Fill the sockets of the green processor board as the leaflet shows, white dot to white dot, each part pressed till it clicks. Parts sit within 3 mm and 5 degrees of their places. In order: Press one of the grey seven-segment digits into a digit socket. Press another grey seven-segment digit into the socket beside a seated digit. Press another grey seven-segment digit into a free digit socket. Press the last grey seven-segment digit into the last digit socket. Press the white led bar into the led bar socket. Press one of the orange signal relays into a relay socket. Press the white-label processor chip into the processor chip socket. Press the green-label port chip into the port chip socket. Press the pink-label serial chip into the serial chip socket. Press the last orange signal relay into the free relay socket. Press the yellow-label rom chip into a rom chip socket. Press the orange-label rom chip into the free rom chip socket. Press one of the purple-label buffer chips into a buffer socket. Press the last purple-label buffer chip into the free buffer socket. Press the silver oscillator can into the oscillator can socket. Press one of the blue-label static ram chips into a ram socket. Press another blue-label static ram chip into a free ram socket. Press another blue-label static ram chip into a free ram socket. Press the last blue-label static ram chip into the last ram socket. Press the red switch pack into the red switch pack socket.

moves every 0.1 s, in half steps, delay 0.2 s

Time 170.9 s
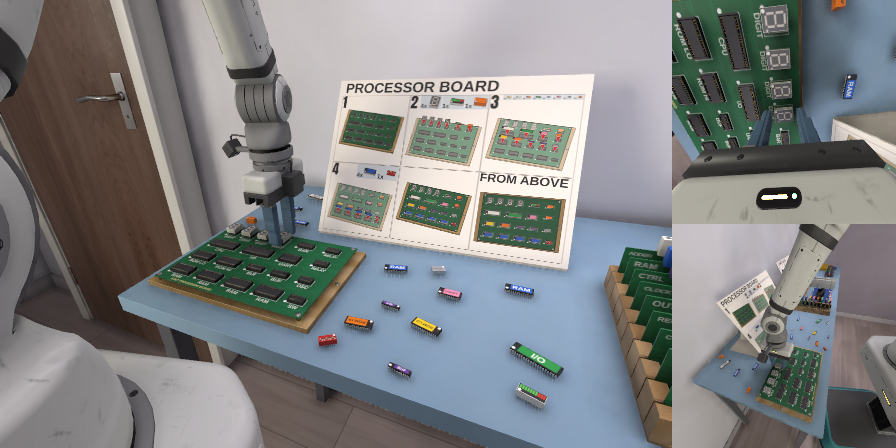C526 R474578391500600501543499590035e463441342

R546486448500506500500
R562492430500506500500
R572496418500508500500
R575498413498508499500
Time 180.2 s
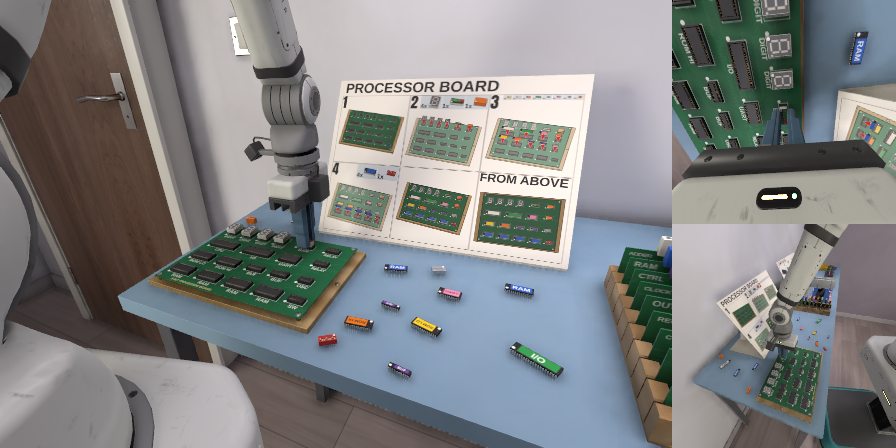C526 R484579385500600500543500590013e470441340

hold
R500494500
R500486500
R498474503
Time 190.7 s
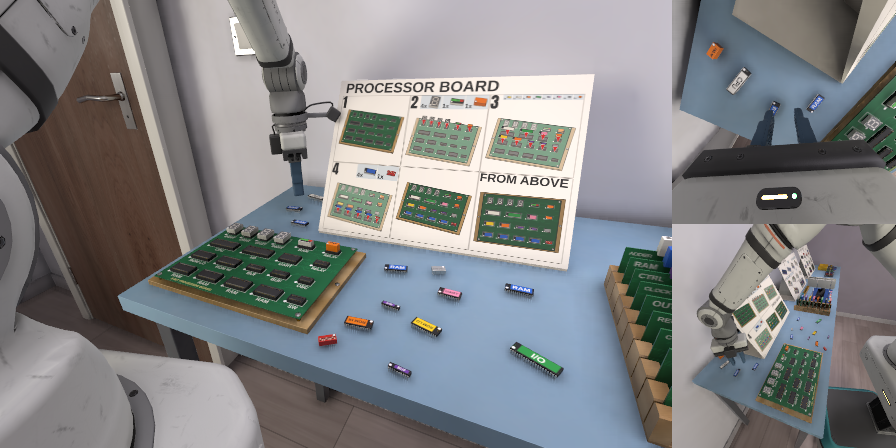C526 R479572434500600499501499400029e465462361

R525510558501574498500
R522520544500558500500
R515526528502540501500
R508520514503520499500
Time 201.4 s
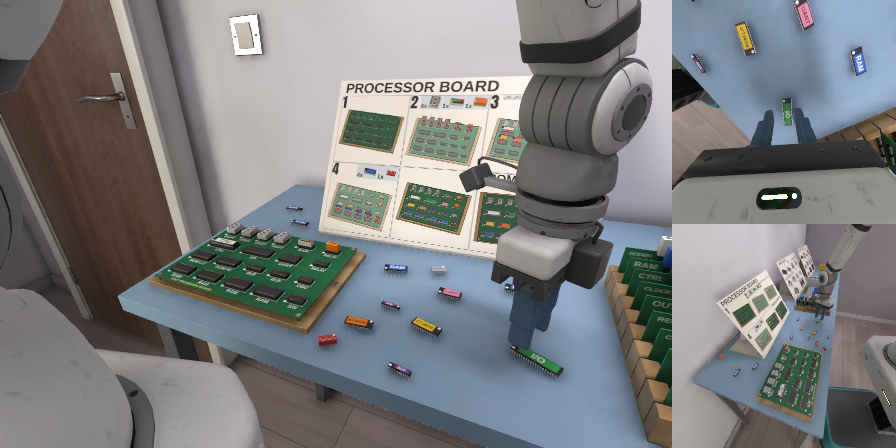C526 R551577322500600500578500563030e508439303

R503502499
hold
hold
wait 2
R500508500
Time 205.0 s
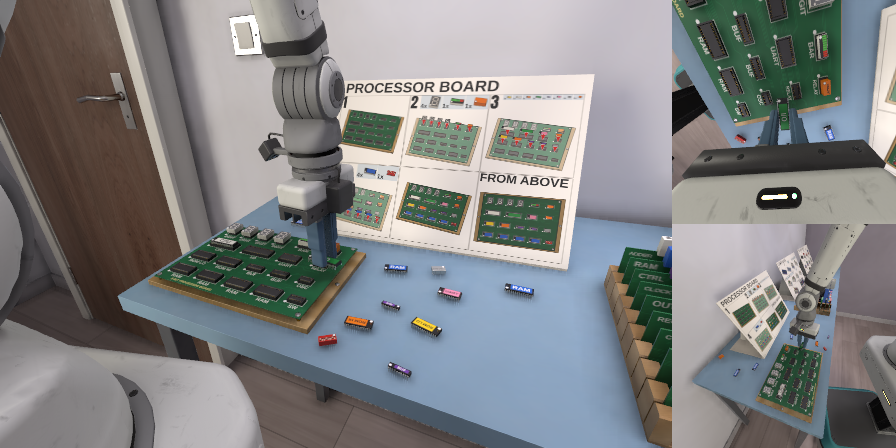C526 R488574366501600500553499585015e471432328

R405506566502488501500
R426512551502490501500
R450514535501492503500
R474512519
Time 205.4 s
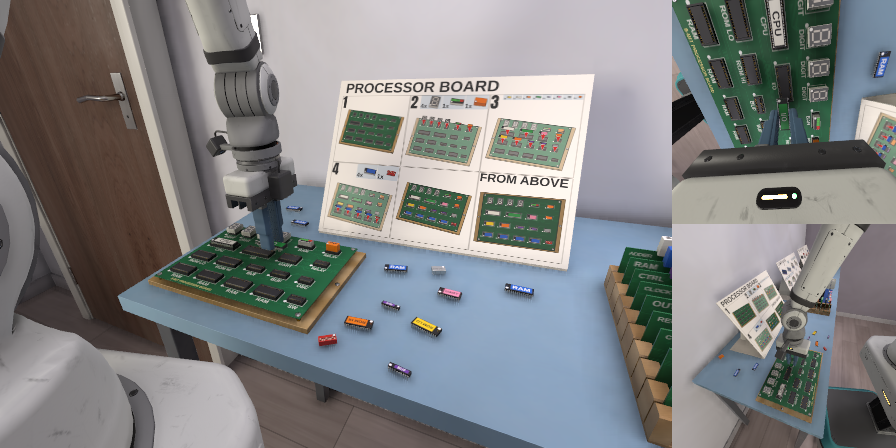C526 R468575379501600500545499589015e460435335

R490508508
hold
hold
hold
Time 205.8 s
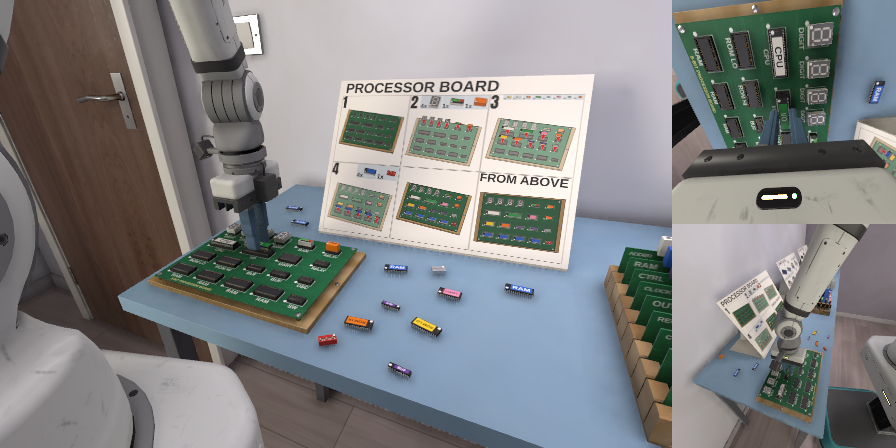C526 R465577382500600500544500590015e458437338

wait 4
R499502502
R497506501
R497506501
R497506501
R496506502
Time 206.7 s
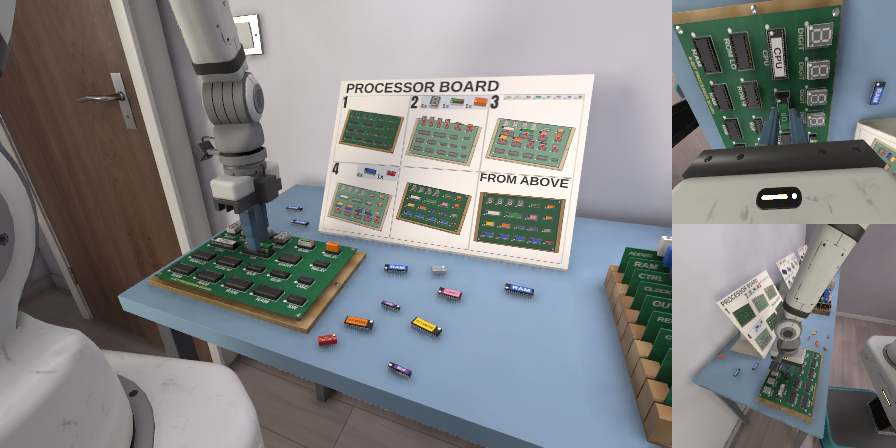C526 R464578382500600500544500590015e458438339

R496506502
R500504500
R500506500
hold
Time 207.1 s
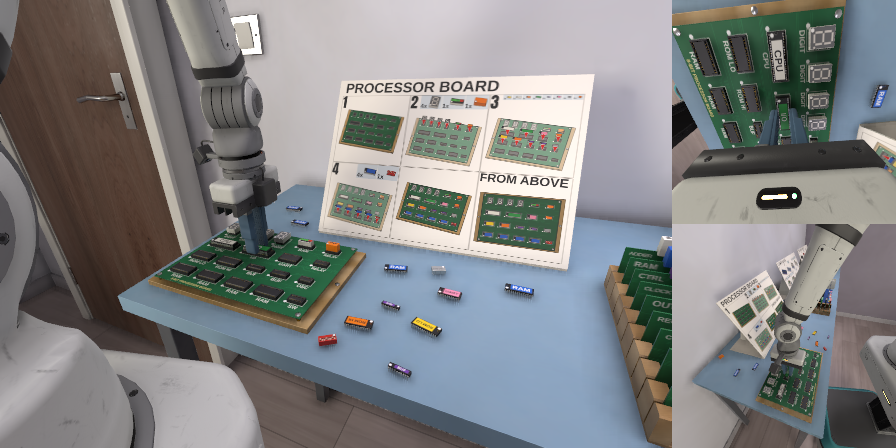C526 R464579382500600500543500590015e458438339

hold
R500510500
R501518498
R501526498
R500532500
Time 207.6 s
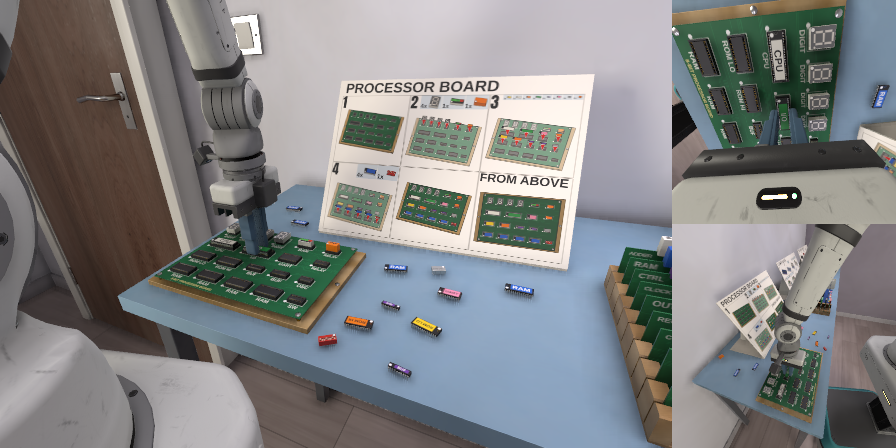C526 R464579382500600500543500590015e458439340

hold
R500532500498500499500
hold
hold
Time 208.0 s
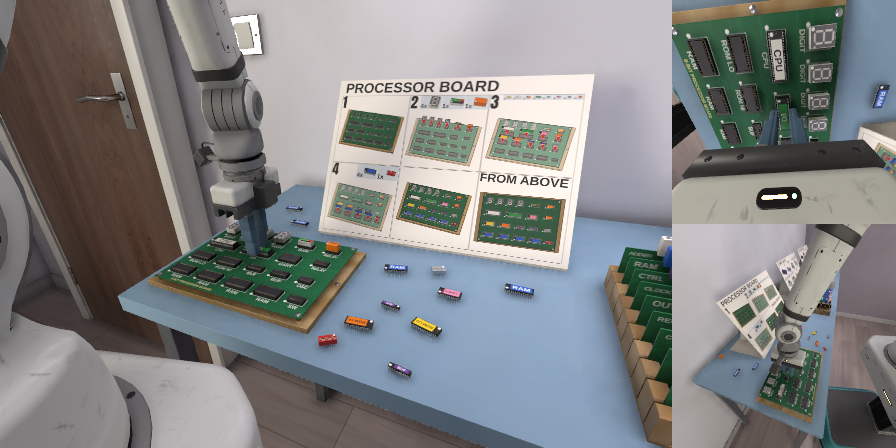C526 R464580382500600501544499590015e458439340

R500516500
R500504500498500499511
R500500500
hold
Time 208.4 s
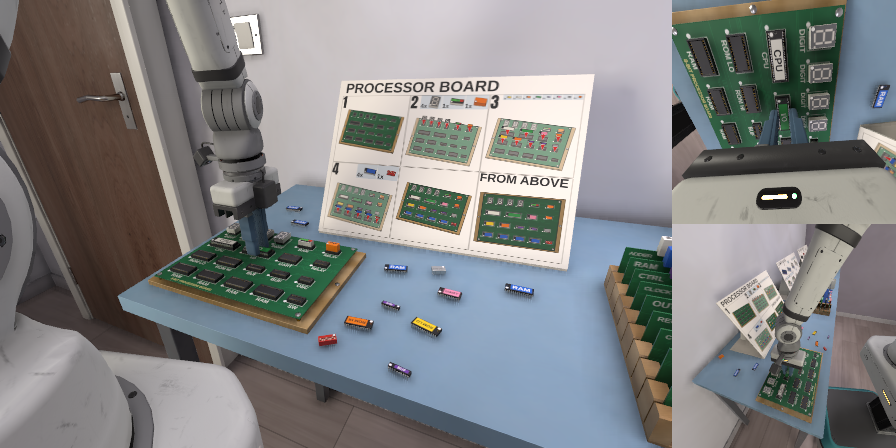C526 R464580382500600500544500590015e458439340

hold
hold
R503494499
R507488497
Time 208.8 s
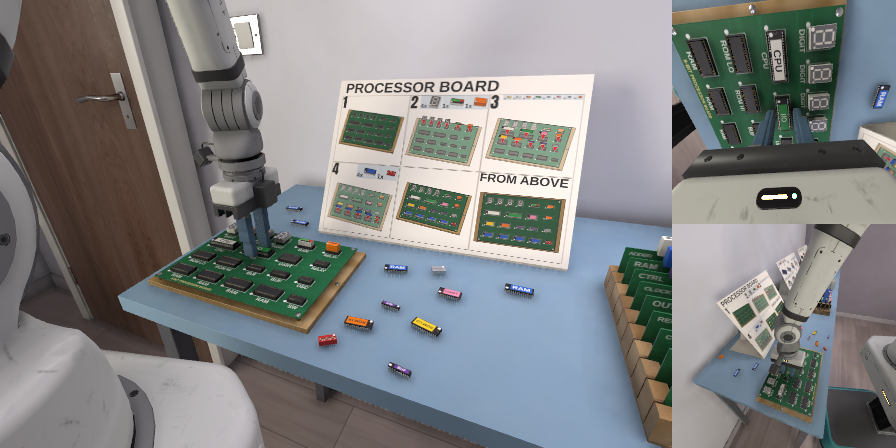C526 R464580382501600500544500590026e458439340

R523480489
R546476479500500500504
R576482469500502500500
R598492459
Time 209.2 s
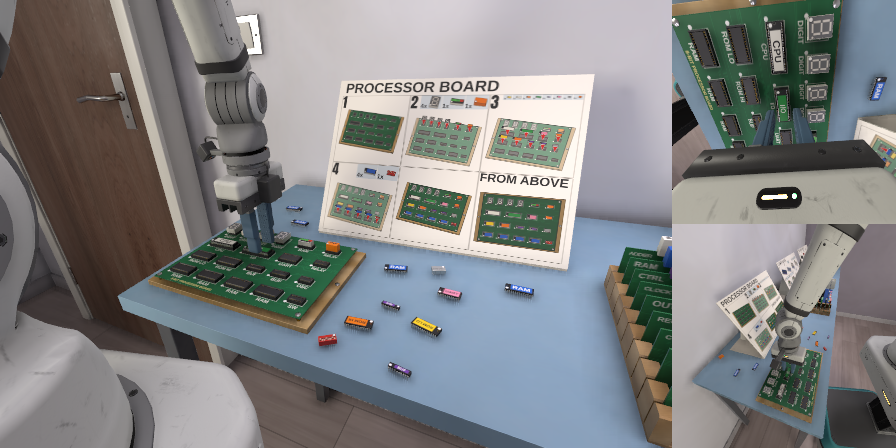C526 R469576380501600500544500590026e461436336

R613498455500502500500
R618500451500504500500
R619502449
R619502449
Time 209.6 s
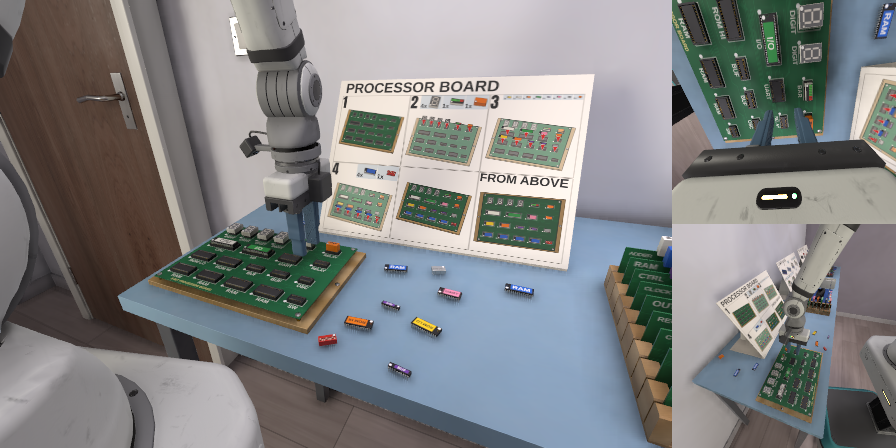C526 R492575371500600500545500589030e474435330

R619500452498502499500
R619500452498504499500
R614504453
R606506458501502498500
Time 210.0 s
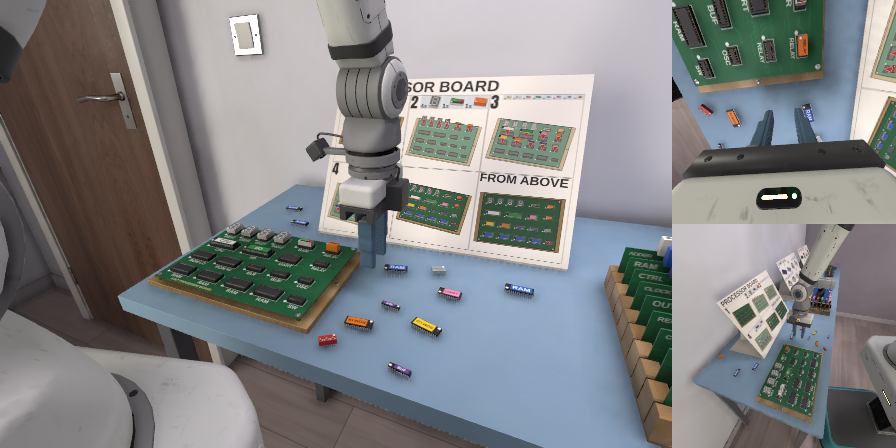C526 R517575360500600500547500588030e488436324

R584510467501502498500
R557514476
R529514487498502499500
R511508497
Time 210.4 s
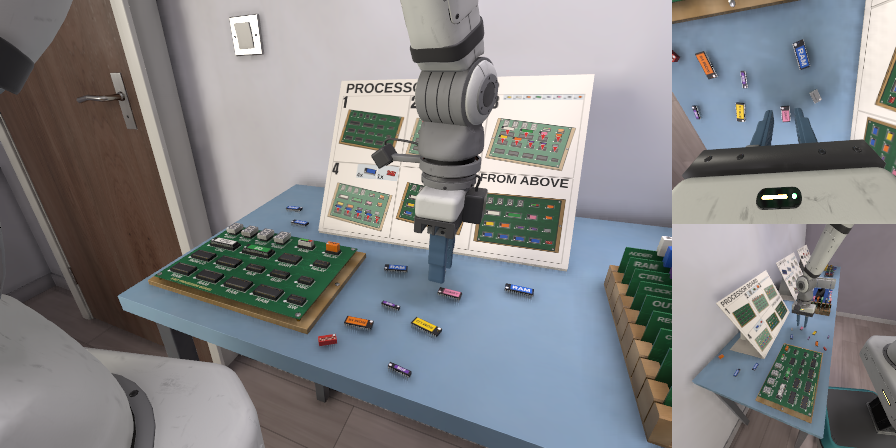C526 R535577352500600500548500588030e498440320

hold
hold
hold
hold
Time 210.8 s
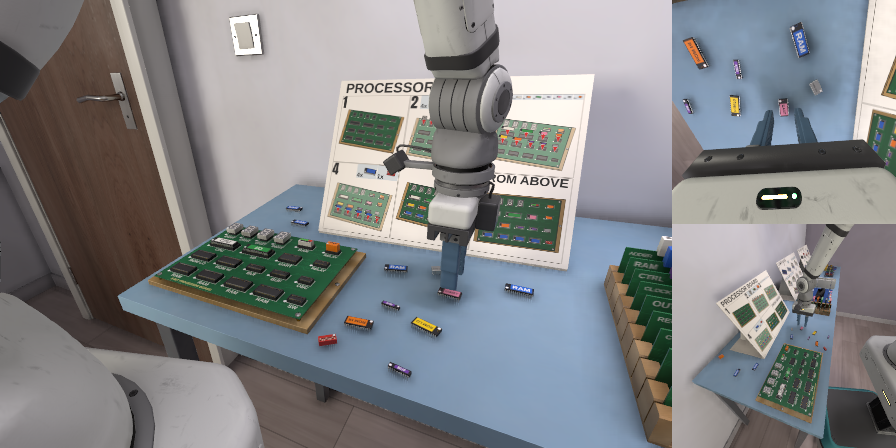C526 R537578352501600500549500587030e499441320

hold
R501508498
R501518498
R500524500
R500522500500498500500
R500518500
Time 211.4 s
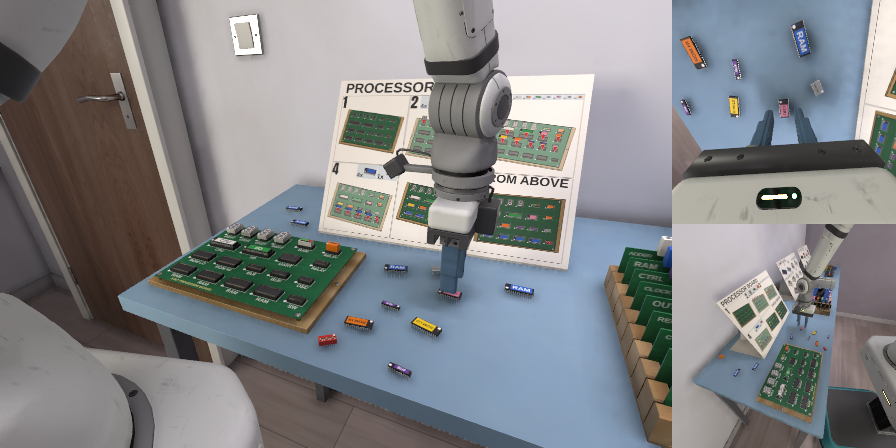C526 R537580352501600500549500587030e500442321

R500514500
hold
R500500500500500500483
hold
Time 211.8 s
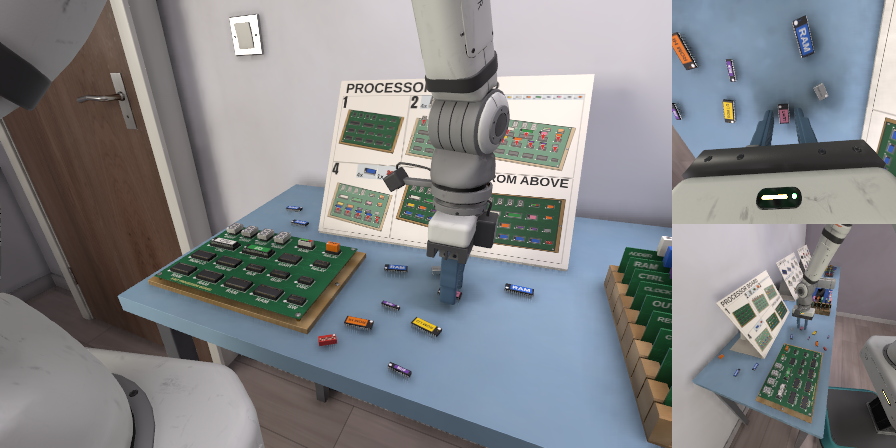C526 R537584352500600500548500588030e503444323

hold
hold
hold
hold
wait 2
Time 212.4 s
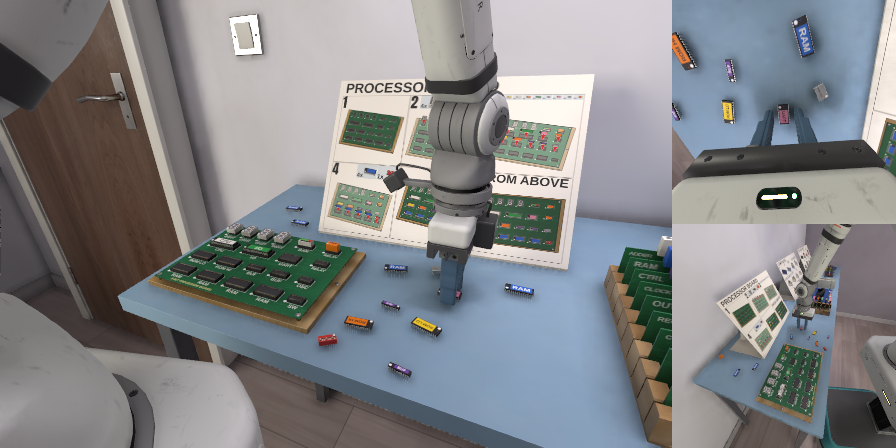C526 R537584352500600500548500588027e503444323

hold
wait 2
R498494499
R494484501
R480466509
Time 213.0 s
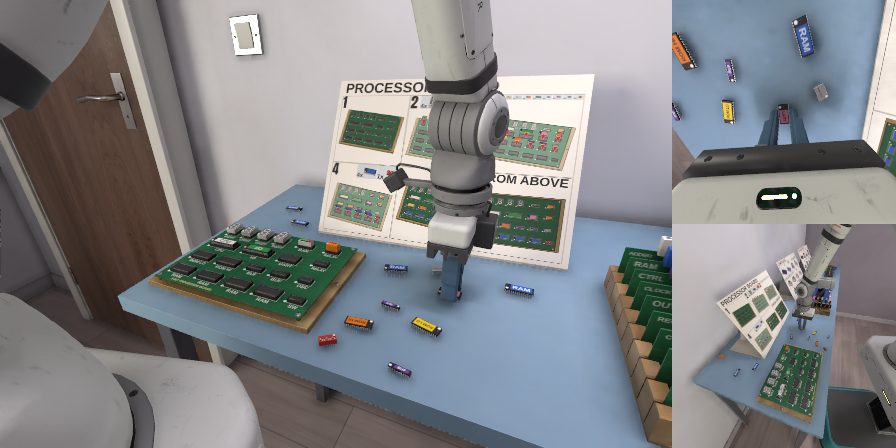C526 R537584352500600500548500588015e503444323

R460452515500500500493
R432458526500498500493
R407474536500496500493
R391488543
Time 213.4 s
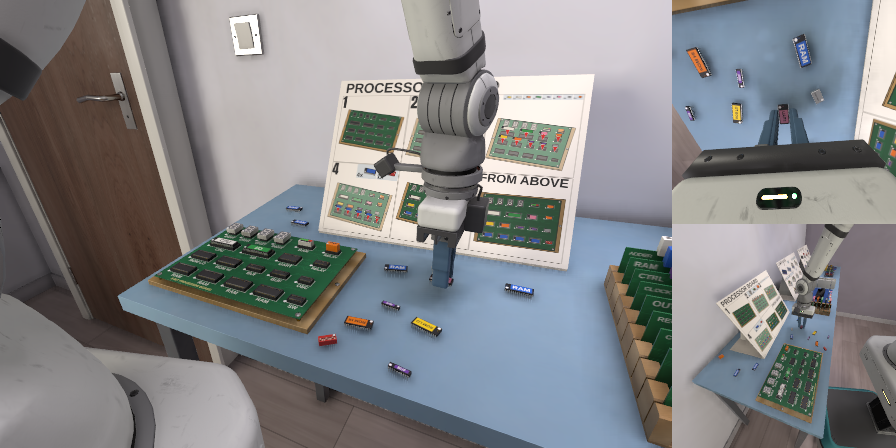C526 R531576354501600500548500588015e494438322

R384496546500498500500
R383498545502496501500
R383500545
R388502544501498503500
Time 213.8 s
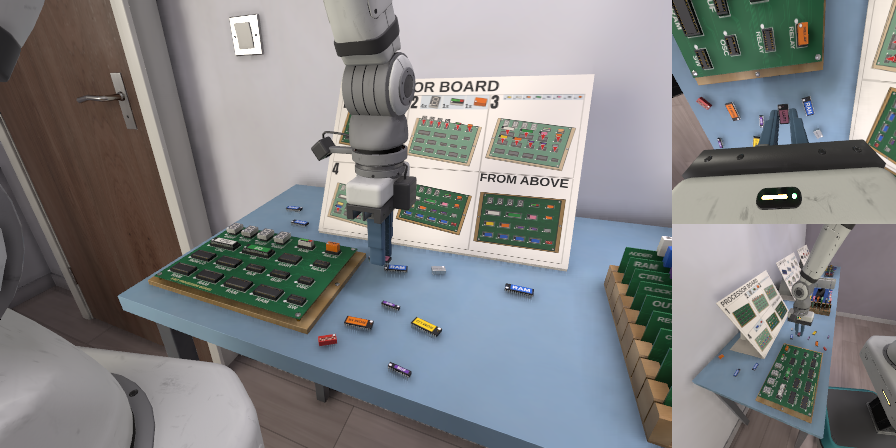C526 R507574364502600499546500589015e480434326

R397506542499498502500
R419512532500498500500
R445514520502498501500
R472512511
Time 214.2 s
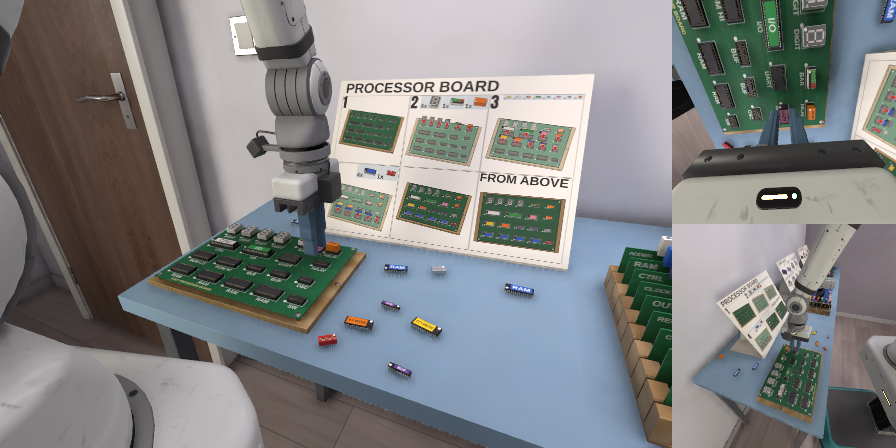C526 R484575373501600499544500590015e468435332

R491508504
R499504502
hold
hold
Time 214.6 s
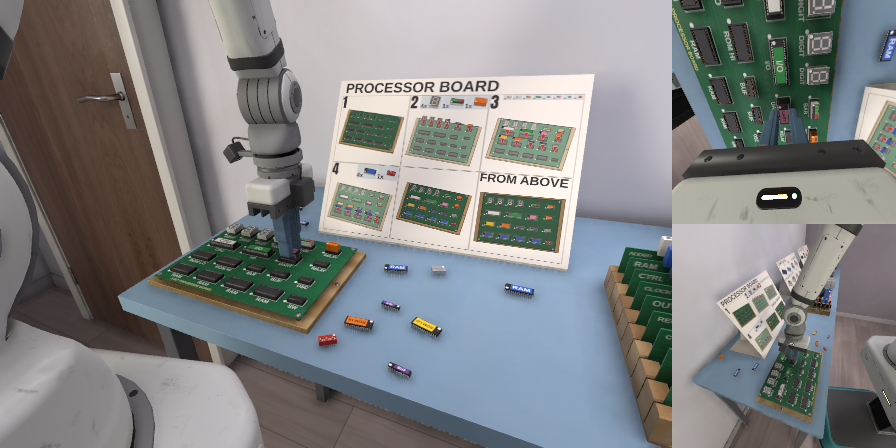C526 R479577375501600500543500590015e467436334

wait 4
R500502500
R497504501
R497506501
R497506501
R497506501
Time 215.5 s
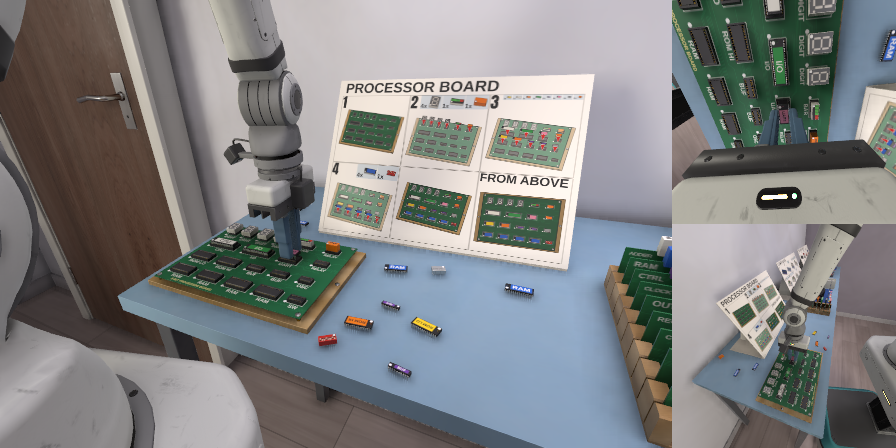C526 R479578375501600500543500590015e467436335

R497506501
R500506500
hold
R500504500
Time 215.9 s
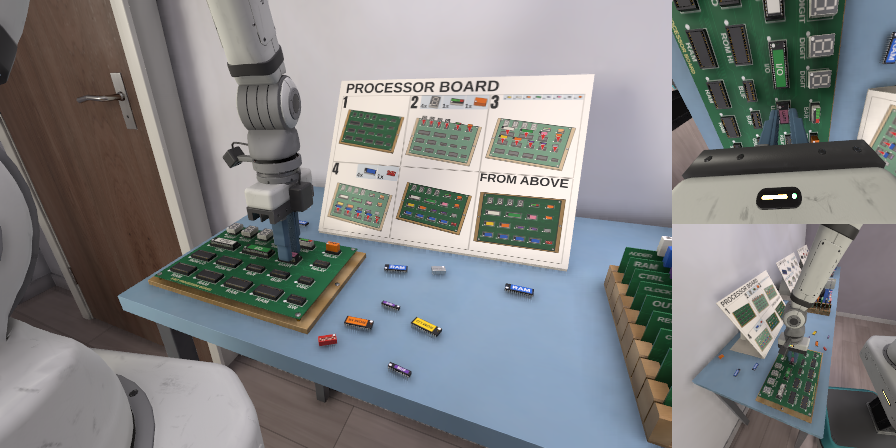C526 R478579375501600500543499590015e467437336

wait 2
R500512500
R501520498
R501526498
R501534498498502499500
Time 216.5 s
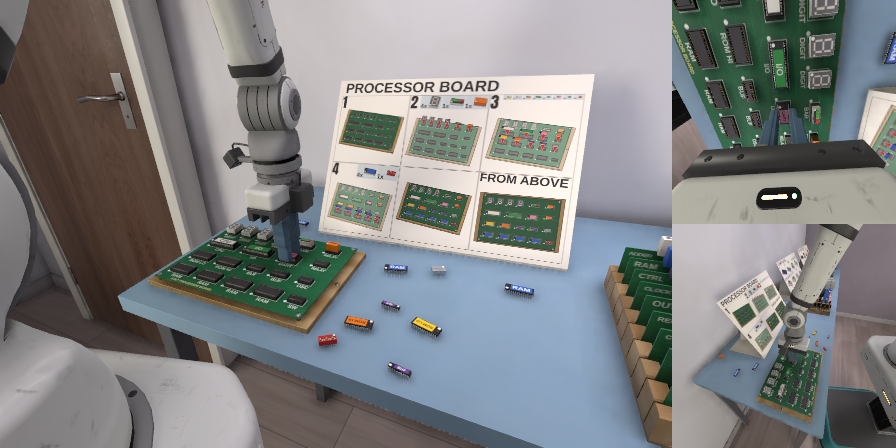C526 R478579375501600501543499590015e467437336

hold
hold
R500516500
R500504500498500499510
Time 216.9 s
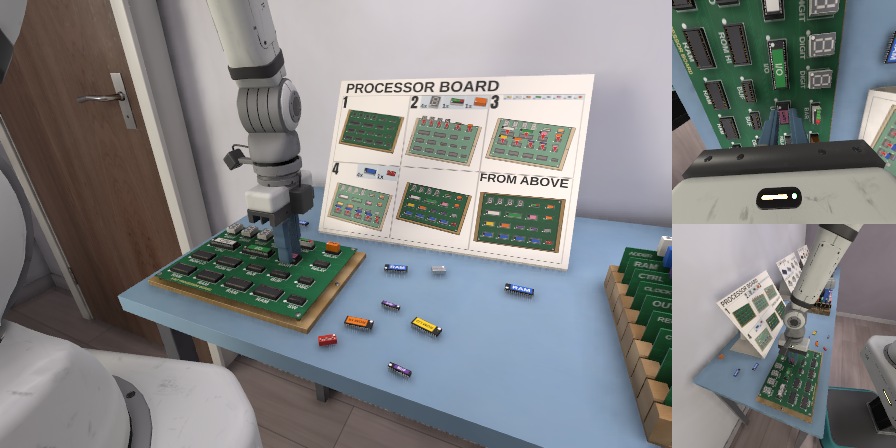C526 R478580375501600501544499590015e467438337

R500500500
hold
R500500500
hold
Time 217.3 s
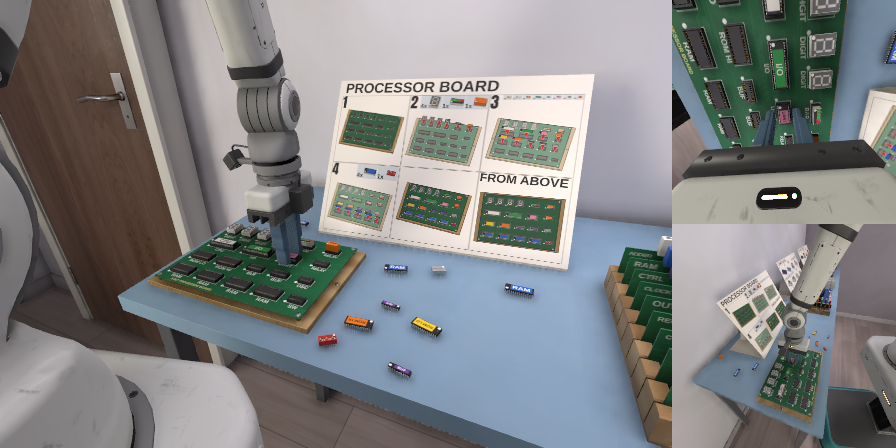C526 R478580375501600500543500590025e467438337

R500492500
R498482503502504501500
R494466517501512503500
R489456538501524503509
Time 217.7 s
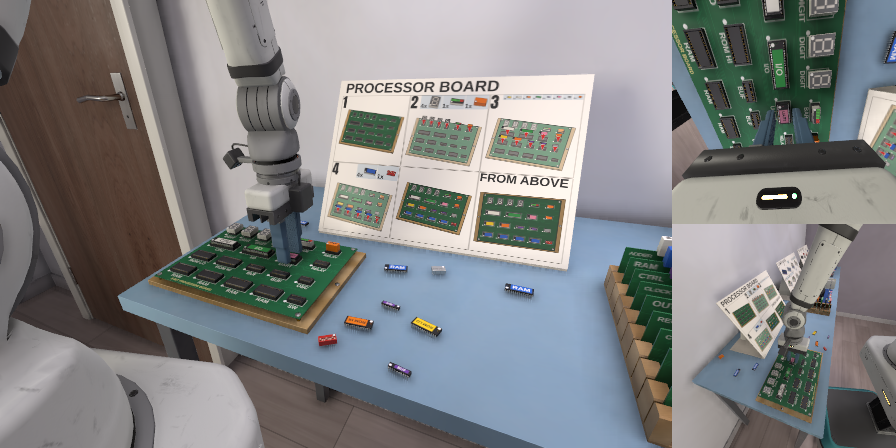C526 R478578375501600500545499590025e466436335

R484460568502542501500
R480472593503558502500
R483488612504570505500
R487496619504574505500
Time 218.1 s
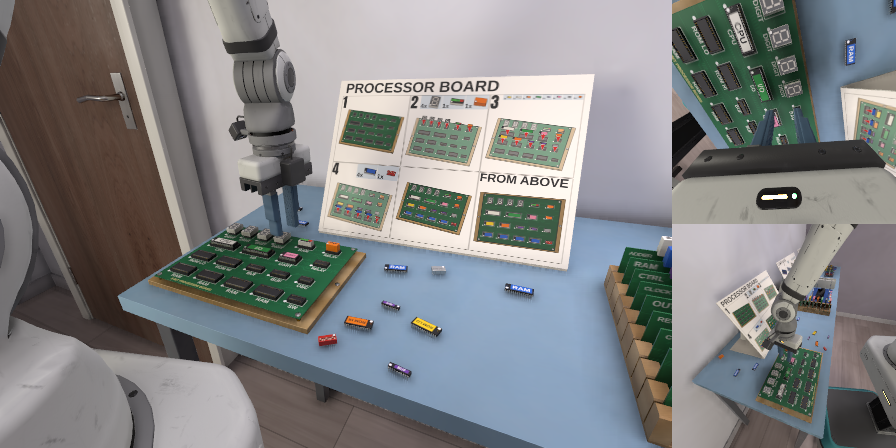C526 R476570386500600501564499577033e464435334

R498500621505576503500
R507500622506576501500
R520502620507578500500
R530502619507578500500
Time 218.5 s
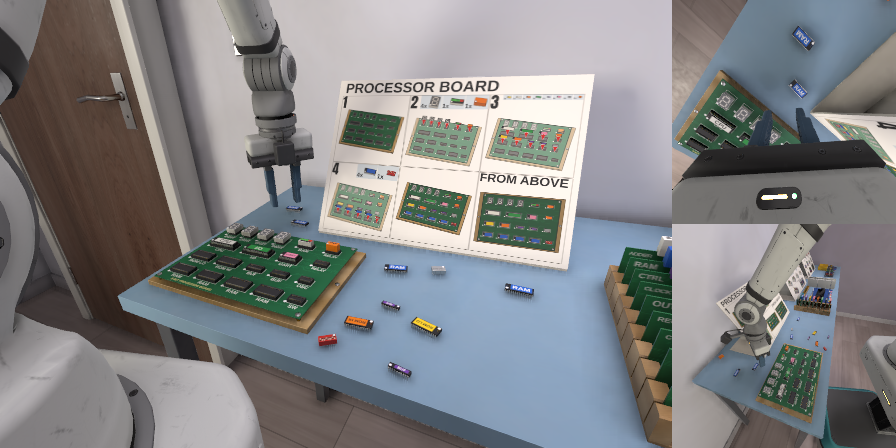C526 R474569411499600505595499532034e463443344

R539500616507576500500
R548500612507576500500
R555508602506572499500
R557518590504566498500
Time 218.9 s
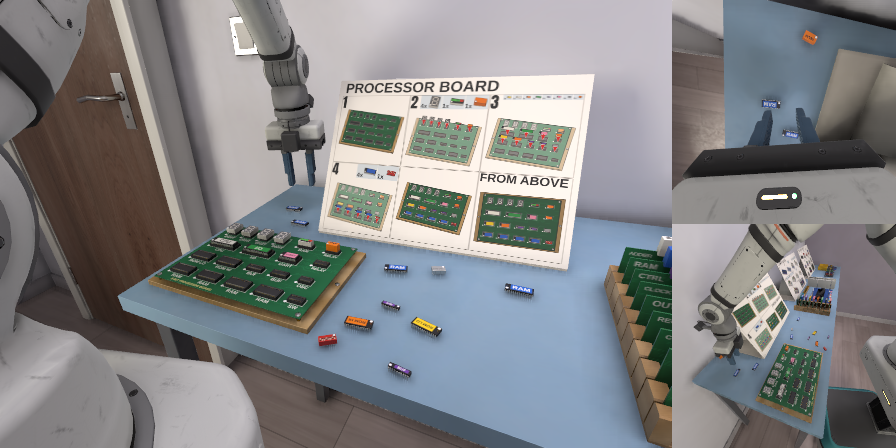C526 R482569440504600509595500468034e465460359

R546530566501550498500
R532538543501534498500
R517532522503518499500
R507520507
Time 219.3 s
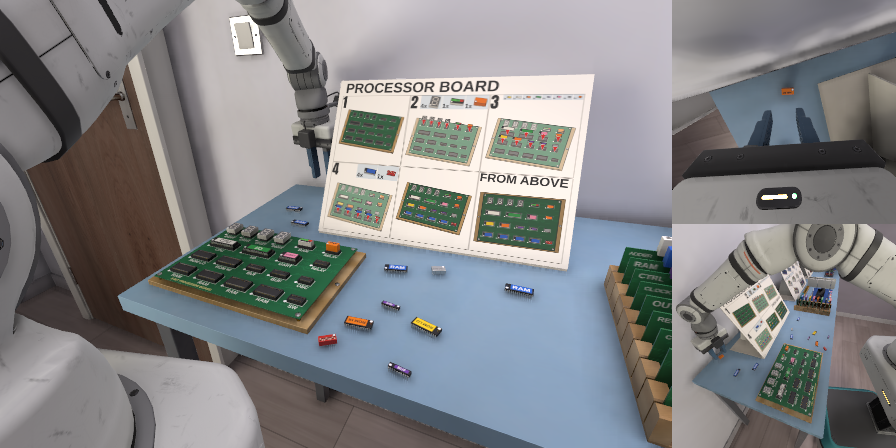C526 R492575455508599508576499435034e469478368

hold
R501502498500500500500
hold
hold
